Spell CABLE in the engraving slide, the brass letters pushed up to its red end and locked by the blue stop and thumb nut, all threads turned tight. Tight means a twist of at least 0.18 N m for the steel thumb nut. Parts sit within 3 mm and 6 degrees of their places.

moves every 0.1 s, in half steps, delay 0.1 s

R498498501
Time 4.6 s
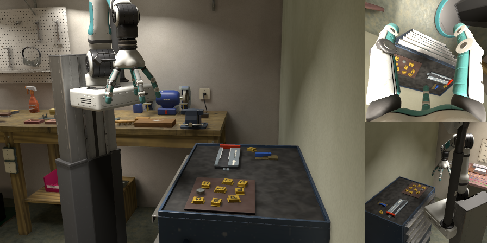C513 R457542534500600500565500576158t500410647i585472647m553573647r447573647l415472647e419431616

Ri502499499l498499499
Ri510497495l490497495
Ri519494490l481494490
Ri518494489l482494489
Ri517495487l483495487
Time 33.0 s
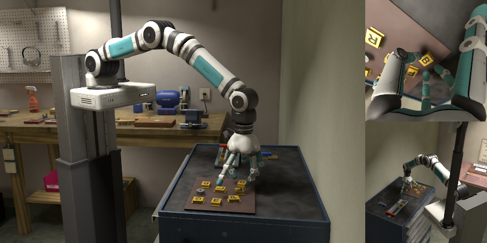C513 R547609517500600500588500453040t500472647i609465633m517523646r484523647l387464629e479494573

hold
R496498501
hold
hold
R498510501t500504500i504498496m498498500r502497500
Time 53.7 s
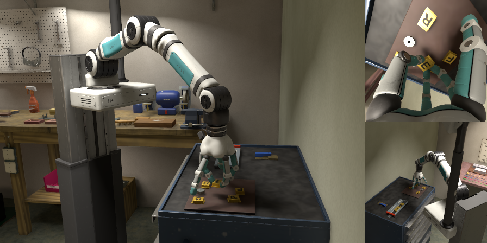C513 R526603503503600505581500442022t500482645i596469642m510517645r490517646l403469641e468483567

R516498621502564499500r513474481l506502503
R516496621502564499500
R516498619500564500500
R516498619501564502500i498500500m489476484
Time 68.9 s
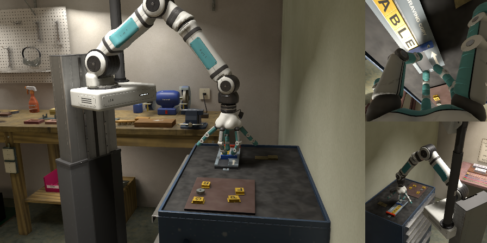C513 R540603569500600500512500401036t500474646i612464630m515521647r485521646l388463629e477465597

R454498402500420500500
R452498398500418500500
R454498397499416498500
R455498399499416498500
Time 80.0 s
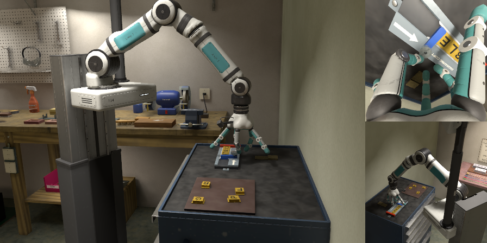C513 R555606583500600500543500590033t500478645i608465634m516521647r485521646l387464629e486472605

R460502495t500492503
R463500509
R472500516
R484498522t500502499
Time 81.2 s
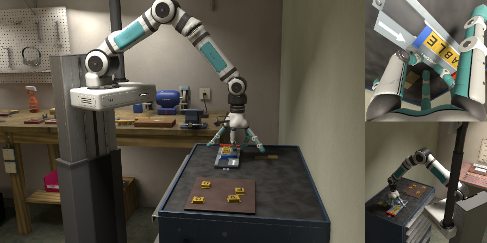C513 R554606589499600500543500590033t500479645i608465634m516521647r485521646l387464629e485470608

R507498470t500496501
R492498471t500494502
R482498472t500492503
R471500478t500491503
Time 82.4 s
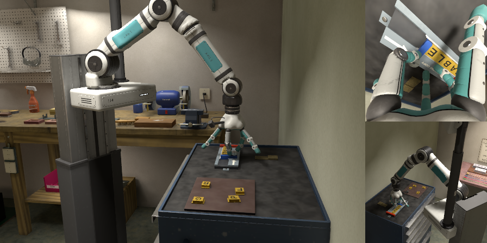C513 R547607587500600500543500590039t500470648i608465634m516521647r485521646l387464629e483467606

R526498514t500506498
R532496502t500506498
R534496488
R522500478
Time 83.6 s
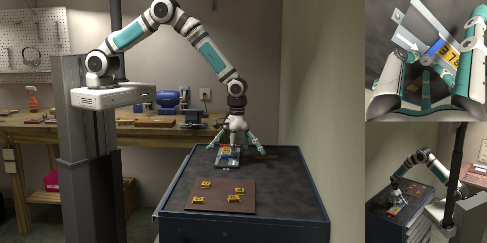C513 R550607582500600500543500590039t500470648i608465634m516521647r485521646l387464629e483469604

R480498522t500501499
R489498525t500504499
R501498527t500504499
R511498526t500505499
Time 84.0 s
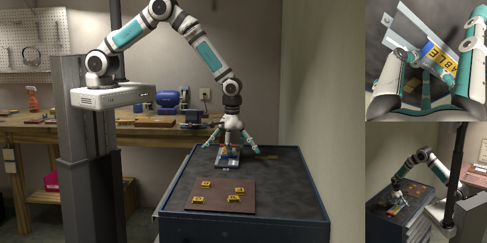C513 R547607587500600500543500590039t500469648i608465634m516521647r485521646l387464629e483467606

R518498521500496500500t500506498
R515498520499472498500t500506498
R509498520501444497500t500504498
R507498508502420499500
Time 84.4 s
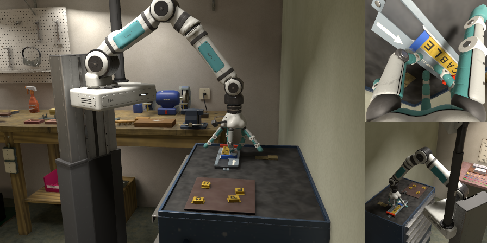C513 R550607592500600500524500597035t500476646i608465634m516521647r485521646l387464629e484468609

R509498495500404500500t500499500
R505498477500400500500t500498501
R498498465500402500500t500498501
R489498455502404499500
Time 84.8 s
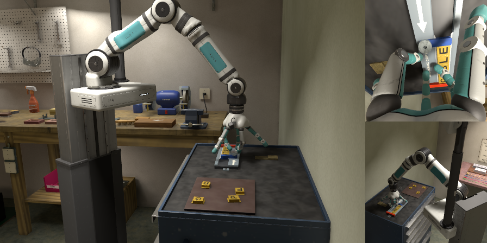C513 R552607588499600500455500589036t500474646i608465634m516521647r485521646l387464629e485470607

R481498450502404499500
R476498455499418498500
R485498475499454498500
hold
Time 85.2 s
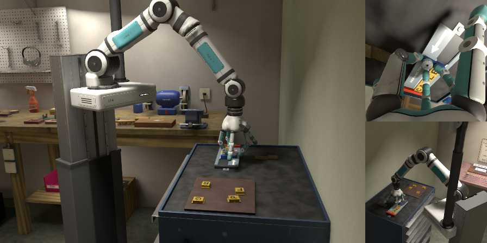C513 R549607580500600500416500554036t500474647i608465634m516521647r485521646l387464629e483469603

hold
hold
hold
R496498499500500500500
hold
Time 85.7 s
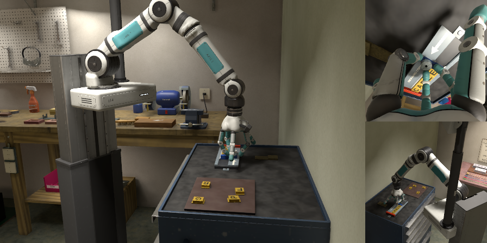C513 R549607580500600500415500552036t500474647i608465634m516521647r485521646l387464629e483469603

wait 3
R489496506
R484496508
R484496503
R488496496
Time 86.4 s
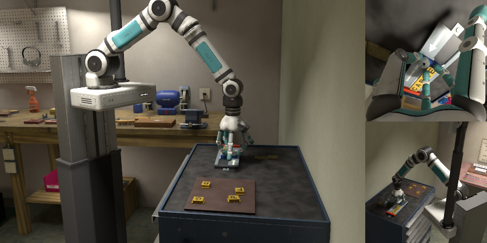C513 R547607581500600500415500552037t500472647i608465634m516521647r485521646l387464629e482468603

R482498491
R475498489
R469498496t500503499
R468498505
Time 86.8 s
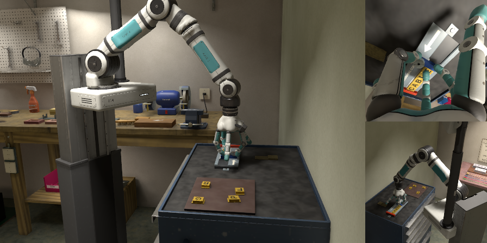C513 R544607579500600500415500552038t500471648i608465634m516521647r485521646l387464629e481467602

R471498514t500505498
R476500521t500506498
R477500520
R481500513t500504498
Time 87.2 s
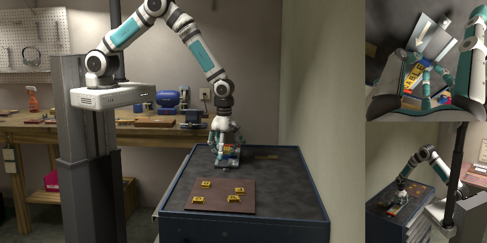C513 R538607582500600500415500553035t500475646i608465634m516521647r485521646l387464629e479464603

R489498491t500501499
R502498470t500498501
R515498465
R527498474
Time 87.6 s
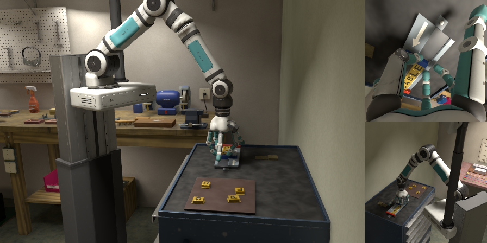C513 R538607578500600500415500552036t500475646i608465634m516521647r485521646l387464629e479465601

R536498488t500499500
R538498500
R532498514
R525498523
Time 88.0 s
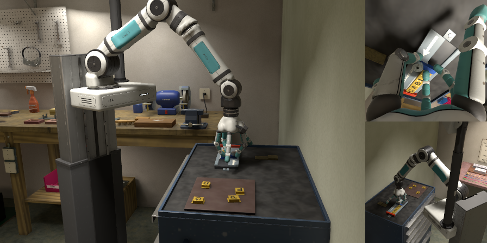C513 R546607578500600500415500552036t500474646i608465634m516521647r485521646l387464629e482469601

R514496516
R502498506
hold
hold
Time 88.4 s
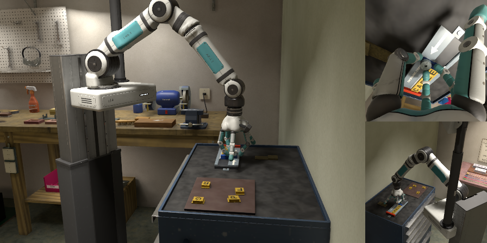C513 R549607580500600500415500552036t500474646i608465634m516521647r485521646l387464629e483469603

hold
Rt500503500m497497499r502498500
R498496501t500504500m496495499r502497500
Rt500504500r503496500
Rt500504500r503496500
Rt500507496i504499496m496495497r504495497l502500502
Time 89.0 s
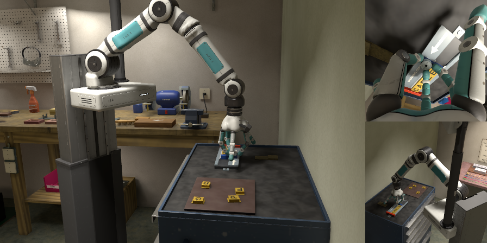C513 R549607580500600500415500552027t500478646i608465634m513517646r487518646l387464629e483469603

Rt500501500i505498495m500500501r500499500l500499500
Rt500502499i504499496m499499499r501498499l500500501
Rt500511495i502499498m494492496r506492496l504501504
Rt500520488i499500501m489486490r511485490l506502505
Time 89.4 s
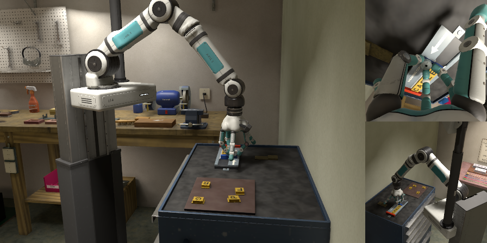C513 R549607580500600500415500552022t500481645i608465633m511515645r489515646l388463630e483469603

Rt500520487i496501503m489485489r511485489l508503507
Rt500518489i495502504m491487491r509486491l506502505
R496498499t500516491i495502504m492488492r508487492l506502505
R496498499500506500500i494502504r508488492l506502504
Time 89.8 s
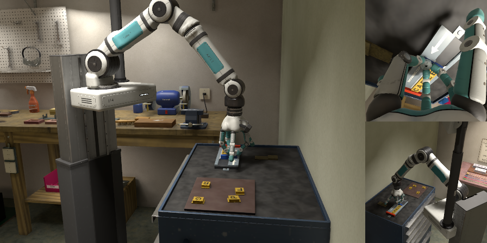C513 R549607580500600500415500552019t500482645i604466637m510515645r490514645l395466636e483469603

R497498499500518500500l504501503
R497498499500538500500t500515491m492489493r508489493l502501502
R497498499500564500500t500515492i496501502l503501502
R497498499500586500500t500514492i495501503m493489493r507489493l501500501
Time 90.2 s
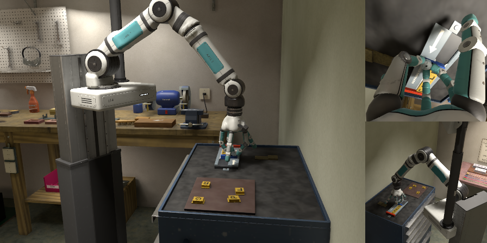C513 R549607580500600500433500574020t500482645i597468641m510515645r490515645l401468640e483469603

R496498499500598500500
R496498499500604500500t500513493i496502502m493490494r507489494l501500500
R496498499500606500500i498501501l500501500
R496498499498606501500i498501501m494490494r506490494l501501501
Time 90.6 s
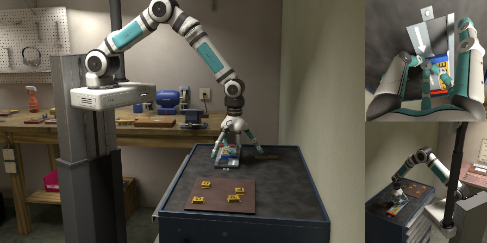C513 R549607580500600500501500600020t500482645i592470644m510515645r490515646l402468641e483469602

R496500499498606501500t500512493i498501501m494491494l503501502
R496500501500606500500t500511494m495491495r506491494l502500501
R496498499500606500500t500510495m495492495r505491495l499500499
R496498499500608500500i498500500l500500499
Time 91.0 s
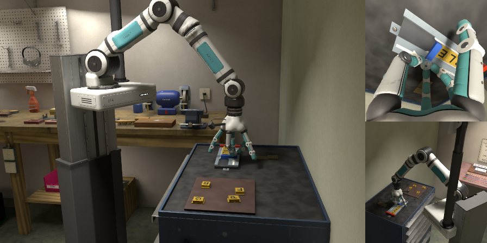C513 R549607580500600500571500571020t500482645i591471645m511515645r490515646l404469642e483469603

R496498501500608500500l501501501
R496498499500606500500i499500500r505491495l504501502
R496500499500606500500
R496500501500606500500t500509495m494493496l501500501
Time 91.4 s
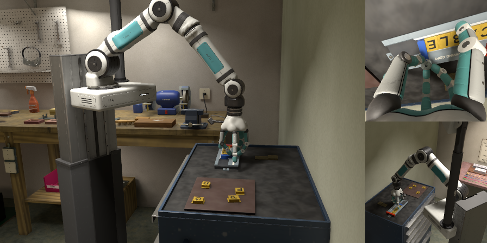C513 R549607580500600500600500500020t500482645i589471645m512514645r490516645l407470643e483469603

R496498501500606500500r503491496l502501501
R498498501500608500500l501500500
R498500501500608500500m492494495r502490496l498499499
R498500501500602500500m490496496r500490496l500500499
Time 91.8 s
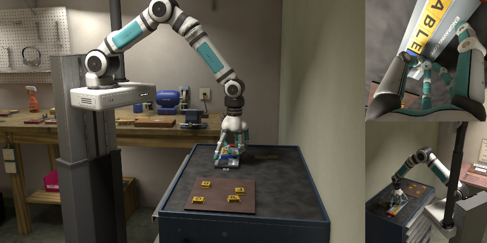C513 R549607580500600500571500429020t500482645i589471645m514512645r492517645l406469644e483470603

R496498499500594500500t500508496m489498496r499489496l501500500
R496498499500578500500m489499497r498488496l499500499
R496498499500554500500m488500497r496487496l502501501
R493498498500518500500t501508496m490501497
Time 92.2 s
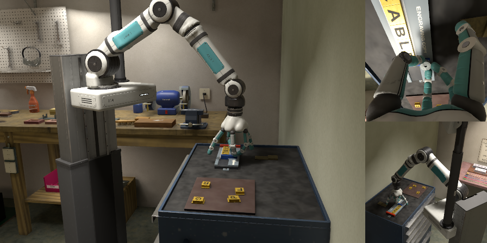C513 R549607580500600500523500403020t500482645i589471645m513511645r494518645l407470643e483470603

R493498498500478500500t501507496m491502498r494487496
R493498498500464500500t501507497m491503499r493487497l502501501
R493498498500478500500t501507497
Rt501508496m493501498r495487496l502500500
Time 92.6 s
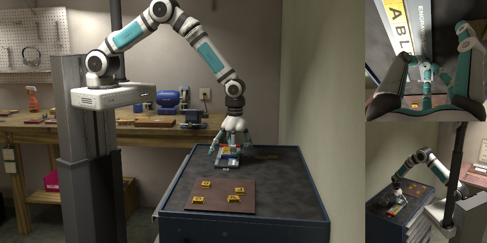C513 R549607580500600500536500407020t500481646i589471645m510513645r492517646l409471645e483470603

Rt501507496r495488497
Rt501506496m496500498r496490497
R491498499500498500500t501503499m498500500r499496499
R491498499500496500500t500500501m500500501r500500499l499500500
R492498501500494500500r499500500
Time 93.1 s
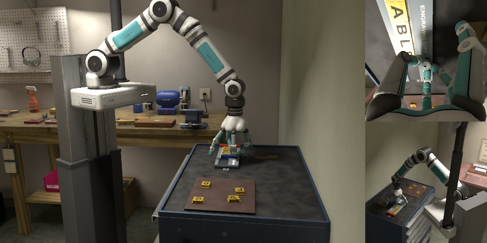C513 R549607580500600500538500407021t500481646i589471645m511514645r492517646l411471645e483469603

R494500500500492500500t500499499m499501499r498500500
R496500499500488500500t500499499m499501499r498500500
R496500499500484500500t500498499m499501499r498500500
R496500499500480500500t500498500m500502500r498501500
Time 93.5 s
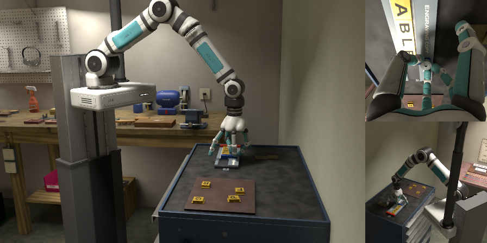C513 R549607580500600500545500411025t500479646i589471645m512515645r491518646l410471645e483469603

R496498499500480500500
R497498499500474500500m499502499
R497498499500464500500
R498498501500462500500
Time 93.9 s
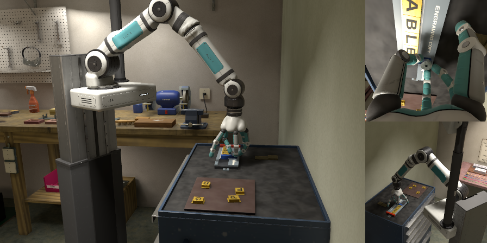C513 R549607580500600500562500422027t500478646i589471645m512517645r490519646l410471645e483470603

R498496501500470500500m500500501
R498498501500482500500i503499499m501500501l497499499
Ri512496494m502500501r498500500l488496493
Rt500499501i513496492m502501501r497500501l485495491
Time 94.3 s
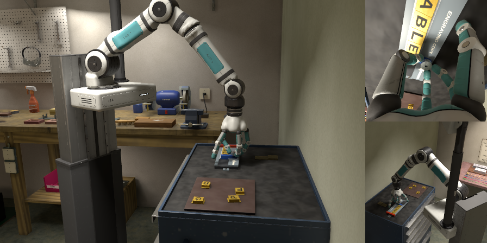C513 R549607580500600500573500432028t500478646i593469643m512518646r489519646l406469643e483470603

Ri515495489l486496490
Ri512496491l488496491
R496496499t500503500i511497492m499498500r501497500l491497492
Rt500506500m498497500r502496500
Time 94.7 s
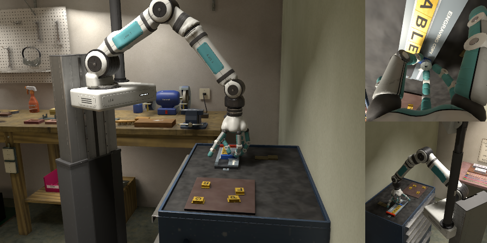C513 R549607580500600500573500432030t500477647i610464631m513518646r487519647l389464631e483470603

R497496499m497496500r503496500
R497498499t500506499m497496500r503496500
R497500499t500507499m500501500r500499500
Rt500513493i499500500m494491494r506491494l497499498
R498500501500508500500t500525483i497501503m487482486r513482486l500501500
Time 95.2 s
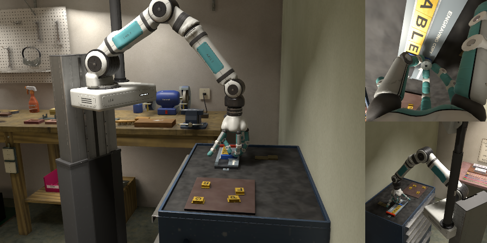C513 R549607580500600500573500432023t500482648i612464630m512517647r489516647l391465633e483469603

R497500499500520500500t500532474i494502505m482475479r518475479l504501503
R497498499499536498500t500531476i494502505l506502505
R497496499499552498500i494502505m483476481l506502505
R499496498500564500500t500530477i494502504r514475481l506502505
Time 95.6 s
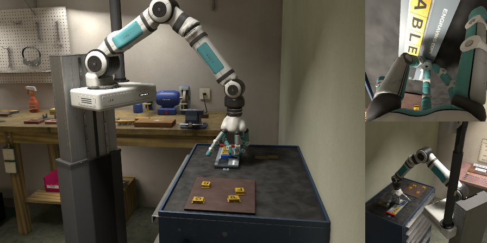C513 R548607580500600500563500422019t500484646i606466636m512515646r491516646l394465635e483470603

R500496500500568500500i496501503m479479481r512474481l506502504
R500496500499568498500i497501502m476480481r509473482
R502496499499568498500i496501502m474481480r506472482
R502496499499562498500t501530477i498500501l504501502
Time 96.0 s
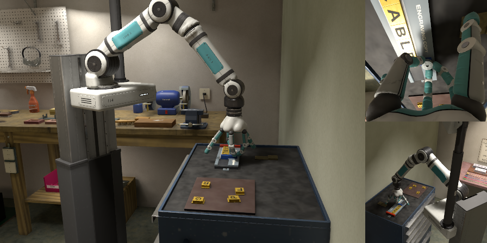C513 R548607580499600500521500402020t500484646i600468640m516512646r497517645l401468640e483470602

R502496499499548498500t501530477i497501502m473482480r505471482l505502503
R504496499499532498500t501530477i496501502m471483480l505502503
Rt501529477i497501502m469484479l505501502
R499496498500506500500t502530477m471485480
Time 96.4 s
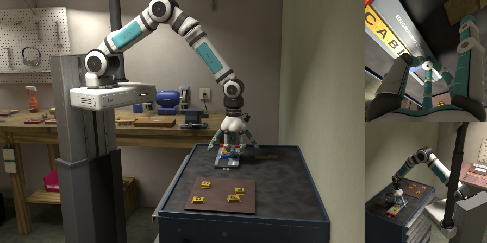C513 R548607580500600500487500401019t500484646i596469642m517510645r495517645l406470643e483470603

Rt502529477i498501501m471486480r507470480l503501501
Rt502529477i499500500l502501501
Rt501516490m484491491r506485491l501500500
Rt500500501i502499499m500499500r501500500l499500500
R499494496t500499500m500501500r499500500
Ri501500500m500501500r499500500
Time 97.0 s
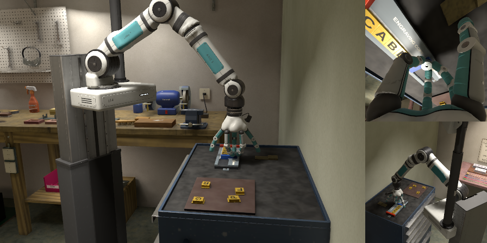C513 R549607580500600500485500401021t500483646i594469643m517510645r495518646l410471645e483470603

Rt500501499m500502500
Rt500501499r499501500
Rt500497499i501500500m502505500r497503500l499499499
R498496501t500491498i508497494m502509500r493505500l489496493
R496486501t500486499i508497494m503512501r490507501l487496492
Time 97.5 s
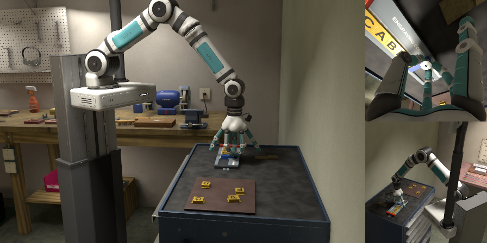C513 R549607580500600500484500401028t500479646i596469642m518514646r492520646l408470644e483469602

R496472501t500487500i513496490m504513501r489508500l485495490
R488452502t500489501i510497492m505513501r490508500l489497492
R473430507t500491501i508498493m505511500r492508500l492497493
R449422518m503507500
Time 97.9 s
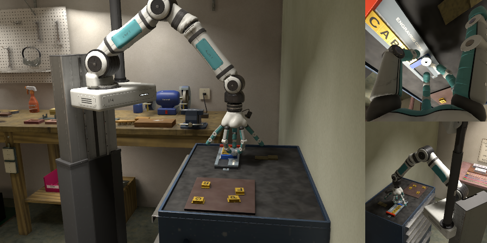C513 R548600580500600500484500401057t500463646i609464633m523529647r480529646l392465633e478462604

R422428527i503499497l497499497
R405438533
R400444534r499501500
R415456529
